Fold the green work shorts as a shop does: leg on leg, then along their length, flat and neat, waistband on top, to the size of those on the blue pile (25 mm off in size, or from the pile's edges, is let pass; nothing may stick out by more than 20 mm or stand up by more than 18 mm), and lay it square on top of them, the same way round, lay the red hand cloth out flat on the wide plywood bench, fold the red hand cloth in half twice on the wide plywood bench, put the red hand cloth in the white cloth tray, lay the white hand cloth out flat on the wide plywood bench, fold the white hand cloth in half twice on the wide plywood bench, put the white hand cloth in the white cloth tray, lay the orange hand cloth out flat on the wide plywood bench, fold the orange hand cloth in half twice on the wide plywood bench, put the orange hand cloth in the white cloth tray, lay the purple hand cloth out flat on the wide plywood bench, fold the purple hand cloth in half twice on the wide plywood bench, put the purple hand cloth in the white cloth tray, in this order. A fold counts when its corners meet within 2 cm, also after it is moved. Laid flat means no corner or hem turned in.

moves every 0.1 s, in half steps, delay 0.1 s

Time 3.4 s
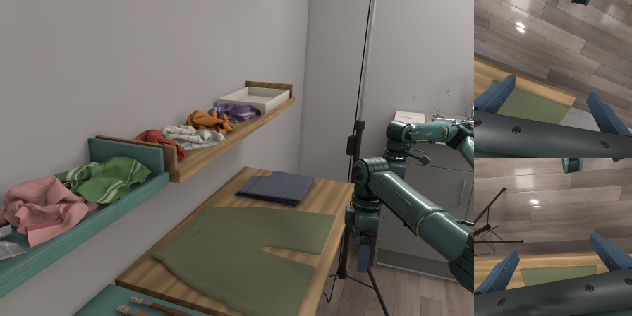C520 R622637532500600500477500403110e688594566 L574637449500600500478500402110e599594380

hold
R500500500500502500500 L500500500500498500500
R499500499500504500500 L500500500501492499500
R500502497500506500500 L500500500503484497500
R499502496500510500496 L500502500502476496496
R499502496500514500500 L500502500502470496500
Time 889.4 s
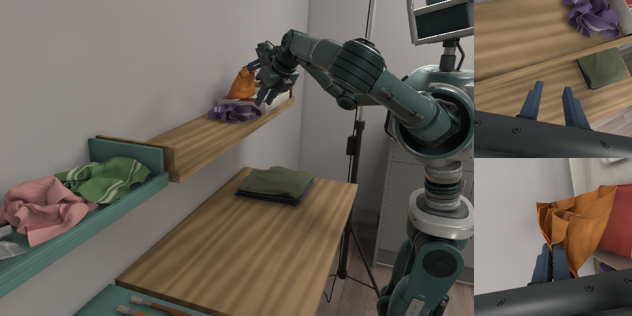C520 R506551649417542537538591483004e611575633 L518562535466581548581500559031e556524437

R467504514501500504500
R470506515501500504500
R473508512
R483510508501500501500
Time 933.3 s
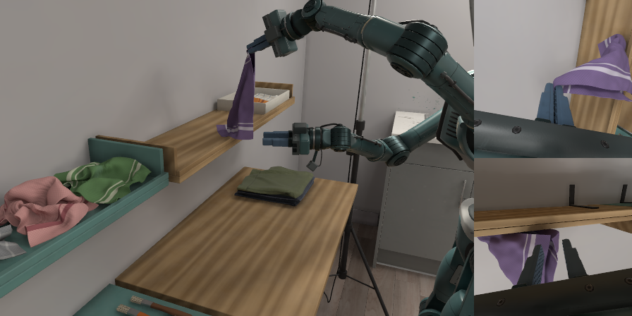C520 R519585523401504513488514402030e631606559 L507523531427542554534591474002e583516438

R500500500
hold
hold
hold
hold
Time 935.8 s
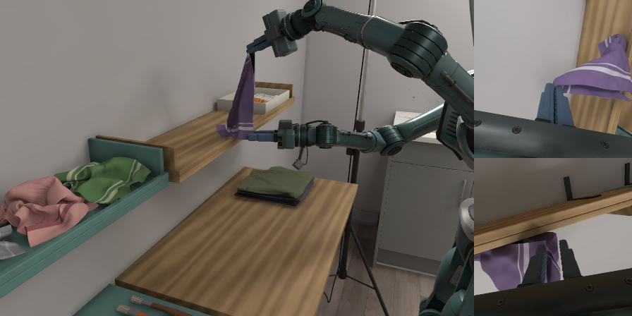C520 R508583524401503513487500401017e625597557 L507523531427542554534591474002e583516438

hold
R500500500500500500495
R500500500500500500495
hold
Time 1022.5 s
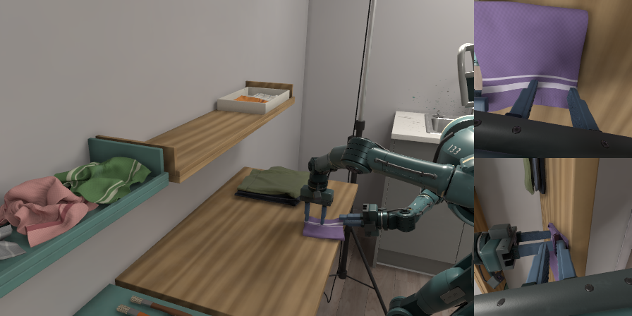C520 R595674565408517534522597511013e696662601 L571678566500600500409500542046e584590500

R524508516500500497509 L500484497
R528508512500502497500 L500470494
R534516507499504499512 L502466487500502500503
R538518503494506503500 L501470477
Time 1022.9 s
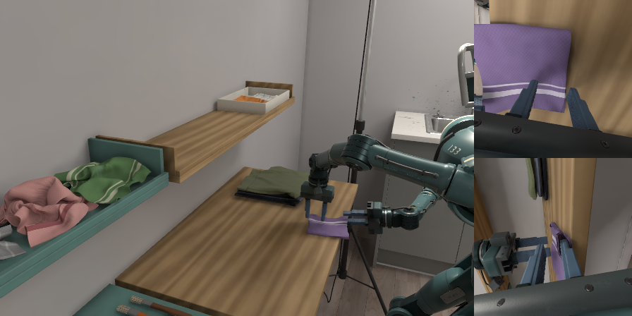C520 R599673568408515535520597510027e699659605 L571673565500600500409499542046e583587499

R537520501493508507512 L501478466500502500505
R533508497493510510500 L503480453500504500500
R529506492494508508505 L504486452
R521506494496506507500 L503492465499502499500
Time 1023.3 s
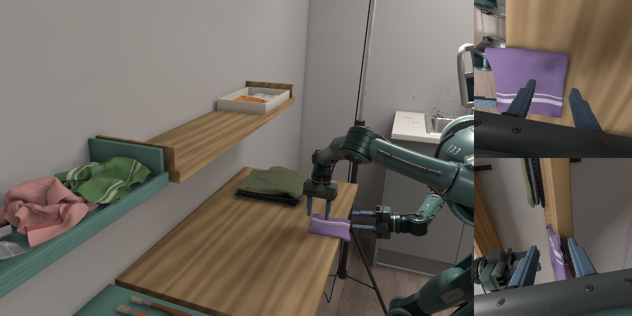C520 R607676568409513540515599504049e705659603 L572668557499600501410499544052e580580491

R511504498 L501496480
R504502499
L500500497
hold
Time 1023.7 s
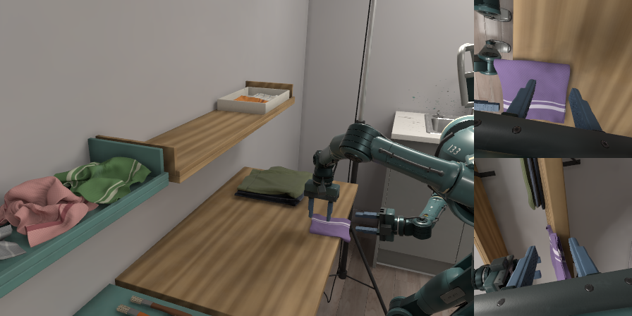C520 R610677567409511541513599502049e707660601 L572667553500600500410500544052e579577487

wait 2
L507502504
L515506510500498500500
L526510516500496500500
L533512521500494500500
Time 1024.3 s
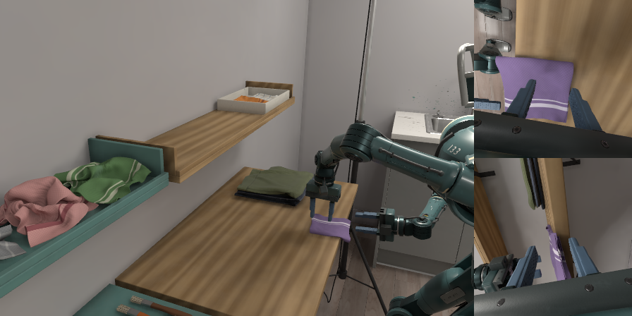C520 R610677567409511541513599502049e707660601 L574668554500600500410500543052e579577488

L536514521500494500500
L531516518500494500500
L521516511
L512516507500496500500
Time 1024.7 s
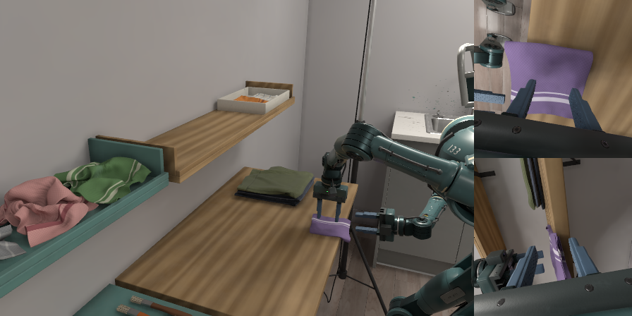C520 R610677567409511541513599502049e707660601 L581671558500600500408500540052e582578493

L508516506
L507516504
L504516502
L503516500
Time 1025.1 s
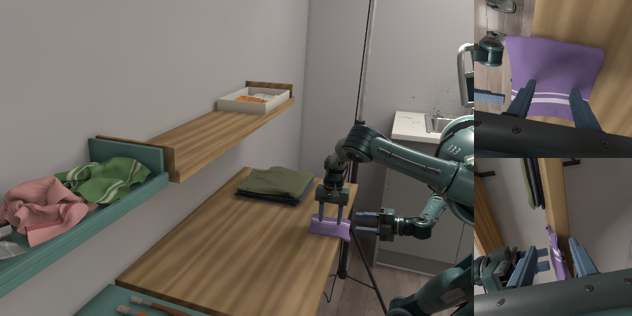C520 R610677567409511541513599502049e707660601 L583675559500600500408500538052e583580496

L500512500
L500506500
hold
hold
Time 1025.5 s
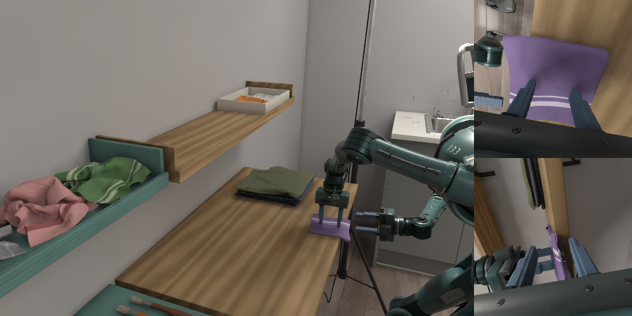C520 R610677567409511541513599502049e707660601 L583677559500600500408500538052e583582496

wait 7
L500502500
L500504500
L500504500
L500504500
L497504500500502500500
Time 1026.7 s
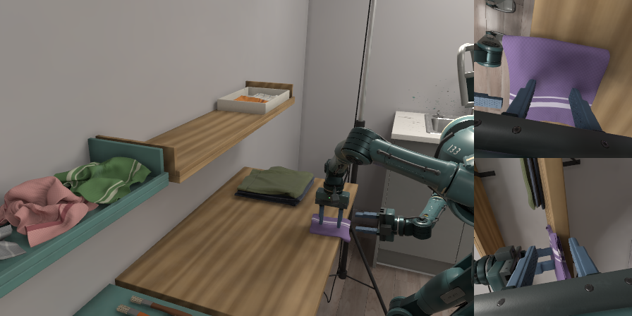C520 R610677567409511541513599502049e707660601 L583677559500600500408500538052e583582496

L490504498500504500500
L486504497500506500500
L486504497500506500500
L486502497500504500500
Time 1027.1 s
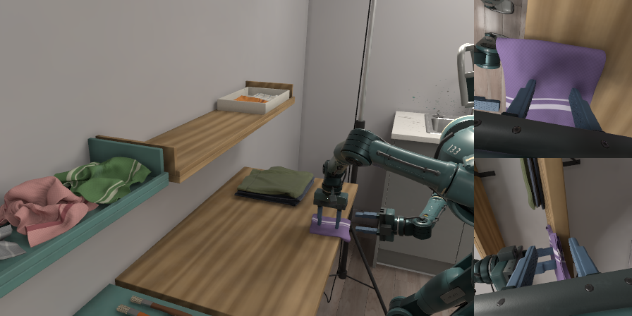C520 R610677567409511541513599502049e707660601 L582678559500600500409500541052e582583496

L483502497500504500500
L483502497500506500500
L484502498500506500500
L486502497500506500500
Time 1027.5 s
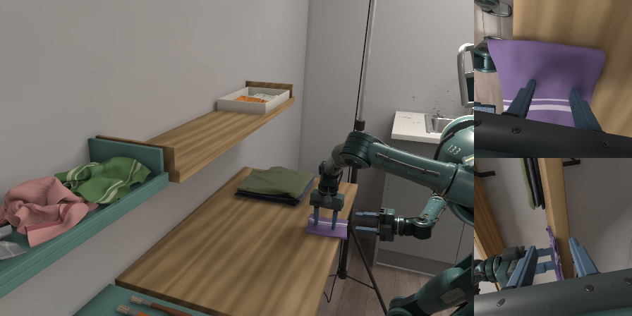C520 R610677567409511541513599502049e707660601 L578678558500600500410500544052e581584495

L486502497500506500500
L483504497500506500500
L483504497500506500500
L489502497
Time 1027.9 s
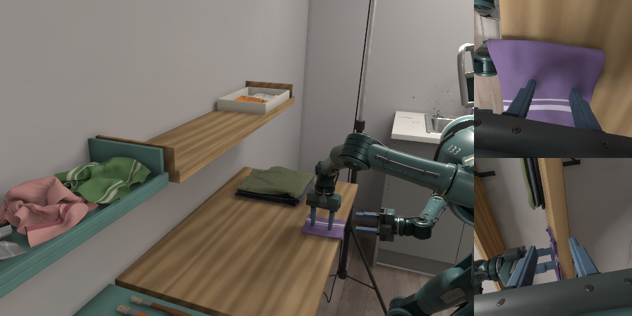C520 R610677567409511541513599502049e707660601 L575678558500600500413500549052e580585494

L494502497
hold
L500504500
hold
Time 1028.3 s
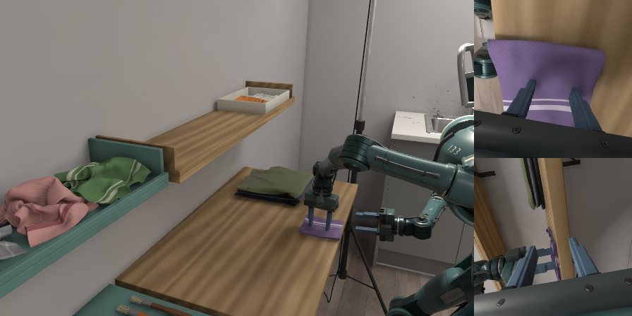C520 R610677567409511541513599502049e707660601 L574679557500600500413500550052e580586493

hold
L500498500
L500494500
L500488500
L500484500
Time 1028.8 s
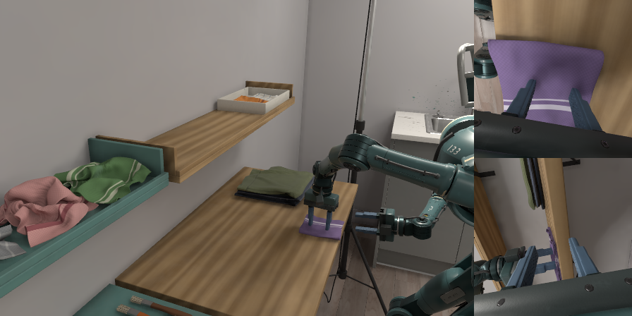C520 R610677567409511541513599502049e707660601 L573678557500600500413500550052e580585493

L500484500
L500484500
L500484500
L500488500
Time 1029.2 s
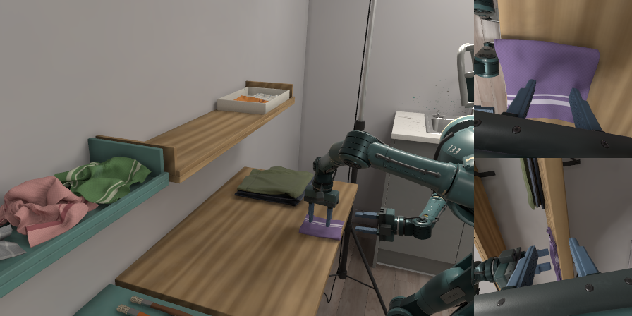C520 R610677567409511541513599502049e707660601 L573674557500600500413500550052e580583492

hold
hold
hold
L500504500
L501510501
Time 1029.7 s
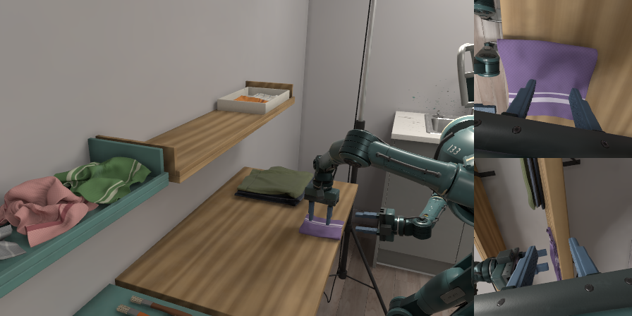C520 R610677567409511541513599502049e707660601 L573673557500600500413500550052e580582492

L501516501
L501516501
L503514500
L503512500
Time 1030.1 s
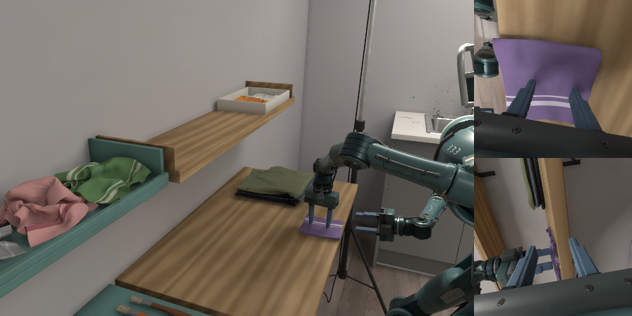C520 R610677567409511541513599502049e707660601 L574676558500600500413500550052e580584493

hold
L501502501
hold
hold
hold
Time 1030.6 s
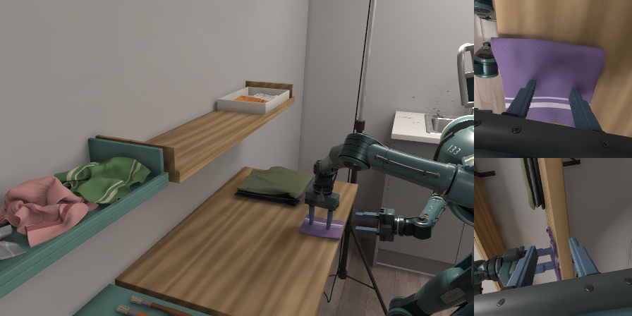C520 R610677567409511541513599502049e707660601 L574677558500600500413500550052e580585493

L500502500
hold
L500504500
hold
L504504496
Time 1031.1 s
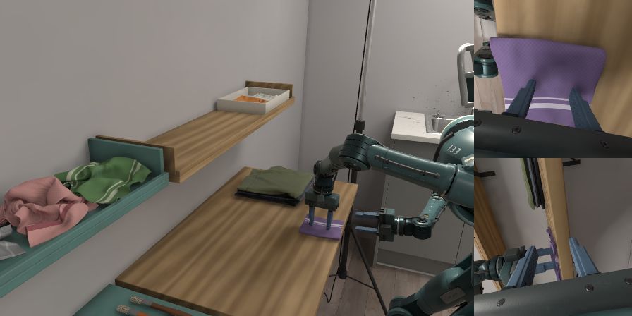C520 R610677567409511541513599502049e707660601 L574678558500600500413500550052e580585493

L509504495
L511502495
L511504495
L511504495
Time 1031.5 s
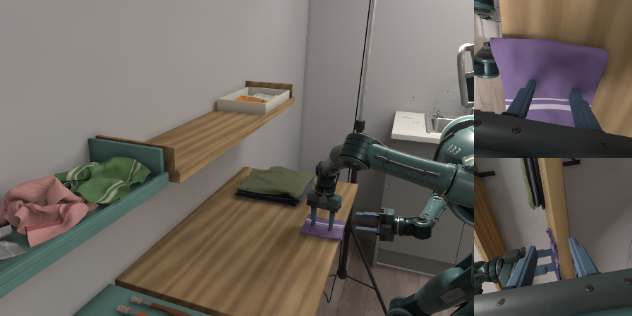C520 R610677567409511541513599502049e707660601 L576678557500600500413500550052e580585493

L513504493
L513504493
L513504493
L513504493
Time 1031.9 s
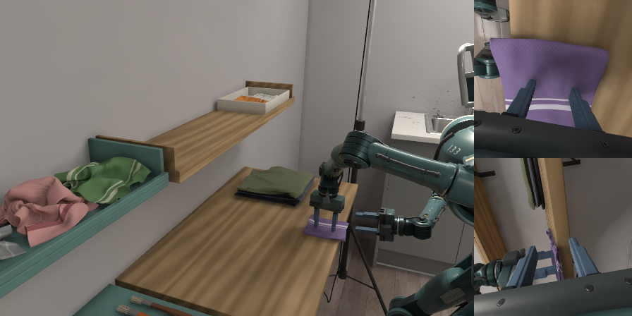C520 R610677567409511541513599502049e707660601 L579679556500600500413500550052e580584492

L511502495
L507502496
hold
L501504499
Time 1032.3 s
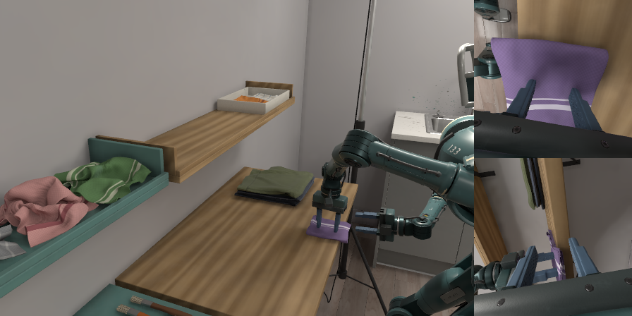C520 R610677567409511541513599502049e707660601 L580678555500600500413500550052e580583492

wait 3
R494502497
R489504491499500501500
R481506485497500503500
R475506479497500506497
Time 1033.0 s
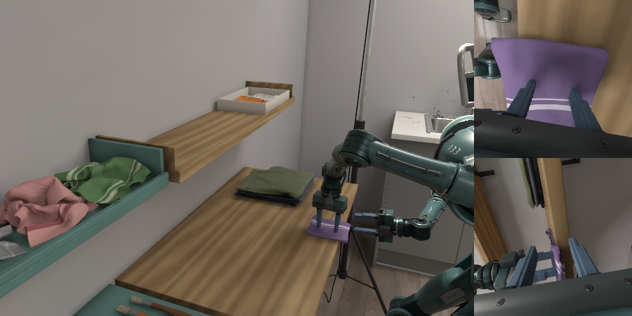C520 R608677566409511541513599502049e706661600 L580679555500600500413500550052e580582492

R474506475497502506500
R474504472496500504495
R474504472497500503500
R474504472497500503500
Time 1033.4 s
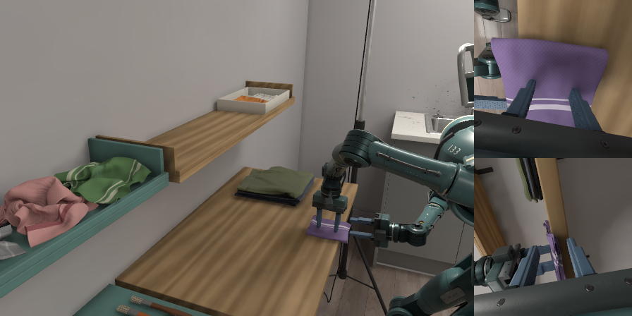C520 R602678560409508541509600499043e702665594 L580679555500600500413500550052e580582492

R475502474497500503500
R481500480497500503492
R483500488
R487500495
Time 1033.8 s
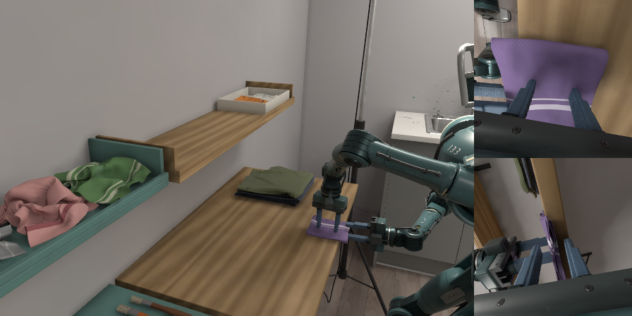C520 R597679555409507541507600497035e697668589 L580679555500600500413500550052e580582492

R490500498
R494500500
hold
R500500500500500500497
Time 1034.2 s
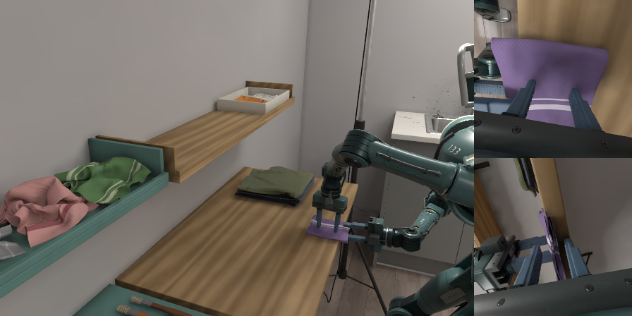C520 R595679555409507541507600497035e695669588 L580679555500600500413500550052e580582492

hold
R500500500
hold
hold
R500500500500500500485
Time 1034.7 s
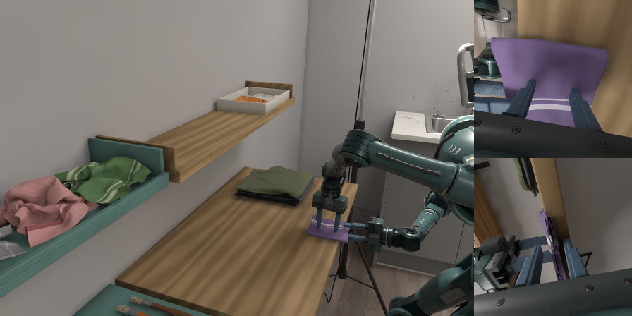C520 R595679555409507541507600497032e695669588 L580679555500600500413500550052e580582492

hold
hold
hold
R500500500500500500483
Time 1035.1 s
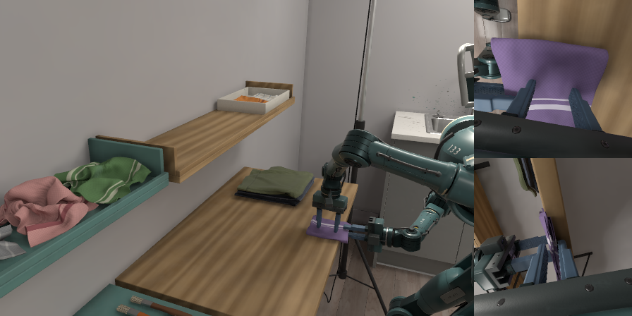C520 R596679555409507541506600497017e695669588 L580679555500600500413500550052e580582492

hold
hold
hold
hold
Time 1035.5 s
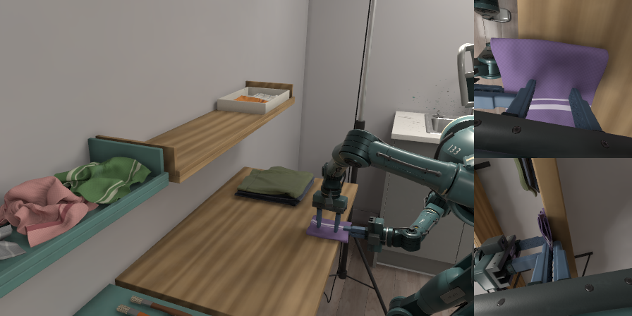C520 R595679555409507541506600497004e695669588 L580679555500600500413500550052e580582492

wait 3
L500498500
L500492500
L499482499
L496472496
R500500500 L495466494500504500500
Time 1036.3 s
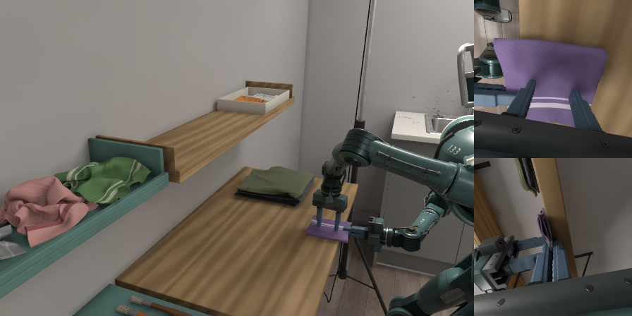C520 R595679555409507541506600497004e695669588 L580677555500600500413500550052e580581491

R500498500 L492464491499508501500
R499492501499500499500 L486464485497516503500
R497486503499498499500 L479462478496526504500
R494476503499498499500 L473460471494530505500
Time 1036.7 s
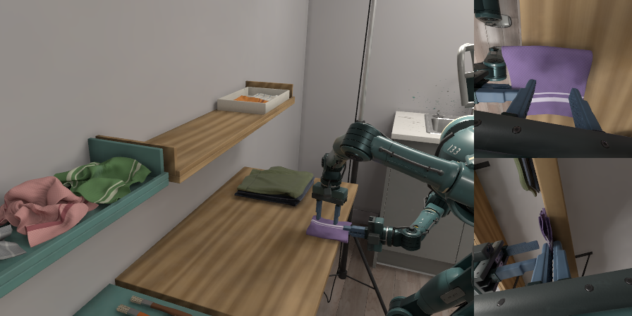C520 R595678555409508541507600497004e695669588 L578669552499600499417500556052e579576488

R494468503e490496510 L469462464494530505497
R493464504500500497500 L464460462494530505500
R490464504500498497500 L464460462494530505496
R489464505499498499500 L469458464494530505500
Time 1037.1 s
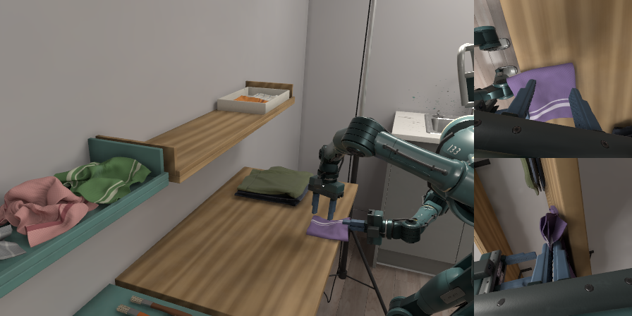C520 R594672556409510540509600496004e694668590 L572660545494600496432499574052e578571481

R487466507499498499500 L471458467496532507500
R483466511497498497500 L473458468495532510500
R477462513499498496500 L473456468495530510500
R474460516499498496500 L471454469495532510500
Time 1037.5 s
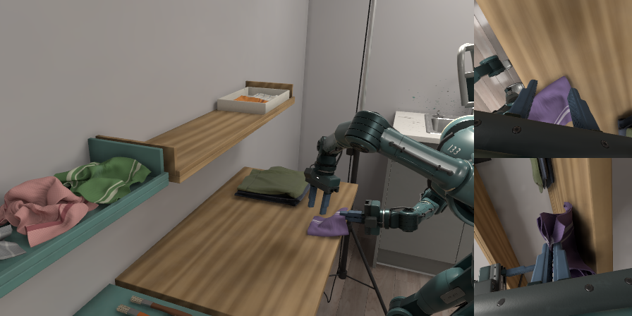C520 R591664557409512539511599495004e691667591 L565650537487599494452499588048e578565472

R468460519497498497500 L471454469495532510497
R467460520499498496500 L474454469497530511500
R465458521499498496500 L477456472497530511500
R467458523497498497500e464484520 L480458475497532511500
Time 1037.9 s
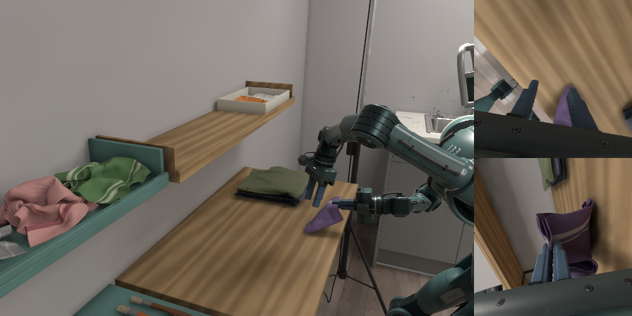C520 R584655561408516537514599494004e685666593 L559640530478598496475499597045e578559463

R468458524497496497500 L482460478498532510500
R469456529499496496500 L485460481498532510500
R469456532499496496500 L486462483501530510497
R468456536499494496500 L488464484502530511500
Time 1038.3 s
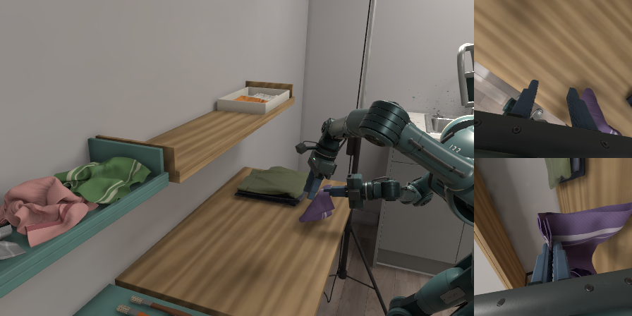C520 R577645567408519535517598493004e677662598 L555631525470595501499499600045e580556454

R469454540499494496500 L488464487502532511496
R473454544497494494500 L489466488501532510500e511490459
R476454544497494494500 L490468490501530510500
R482456545499496496500 L492470491501530510500
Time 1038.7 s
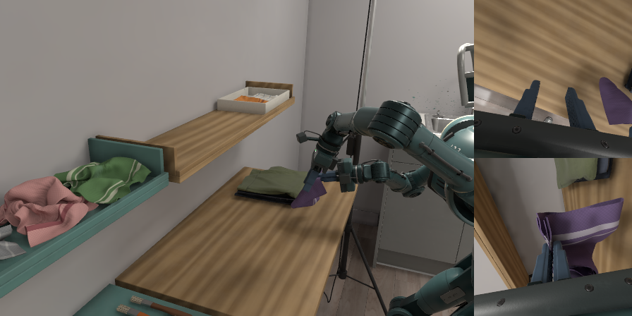C520 R570635576407523530522597493004e672655605 L552623522464593510524499597040e582554444

R486456546499496496500 L493470493501530510500
R493456548499494496500 L495474494503526509500
R498458554499496496500 L497476494504520507497
R504458560497496494500 L497476494504518504497
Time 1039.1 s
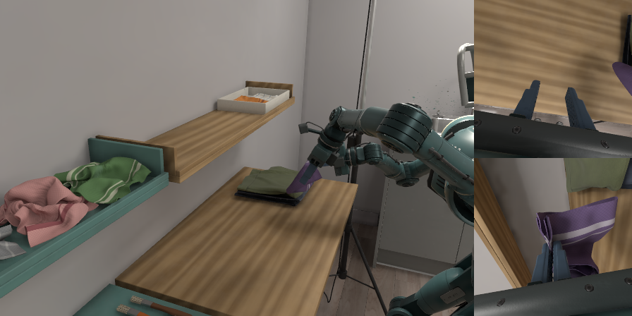C520 R567625586407526526525596493004e670647612 L551616520460590520544500590040e583554437

R506458565499496493500 L496476496504518504500
R512460571500496494500 L496480496504518504500
R515460571499496496500 L497482497503518506500
R520458571499496496500 L499482499503520506500
